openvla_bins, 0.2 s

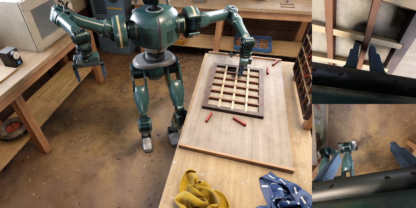R -312 -130 1138, 5 75 67, -98 17 -12, 110. L 544 -200 1500, 5 74 67, 31 -65 70, 22. Base. Camera 1715, -5 -74 -67

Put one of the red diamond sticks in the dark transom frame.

128 128 128 128 128 128 255 132 114 119 128 121 122 51 128 128 128
